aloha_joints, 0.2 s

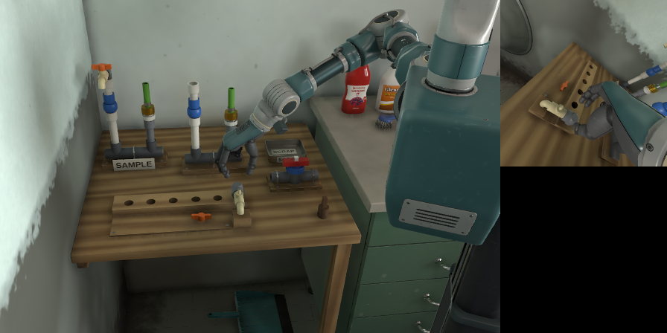R joints 93 76 -119 118 57 -33 32, 470 -242 113, 0 0 -100, 90 44 0, 42, tips 15 19 124, 24 75 126, 6 76 126, -10 40 66, -21 39 60. Torso joints 743. Base. Camera 131 734 793, 25 -80 -54, -95 -32 3
[1.623, 1.325, -2.074, 2.067, 1.000, -0.582, 0.561, 0.44, 0.015, 0.019, 0.124, 0.024, 0.075, 0.126, 0.006, 0.076, 0.126, -0.010, 0.040, 0.066, -0.021, 0.039, 0.060, 0.743, 0.000, 0.000, 0.000]

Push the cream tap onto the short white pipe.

[1.564, 1.302, -2.075, 2.036, 0.926, -0.539, 0.613, 0.43, 0.015, 0.020, 0.124, 0.024, 0.074, 0.126, 0.006, 0.074, 0.126, -0.010, 0.040, 0.066, -0.021, 0.039, 0.060, 0.743, 0.000, 0.000, 0.000]
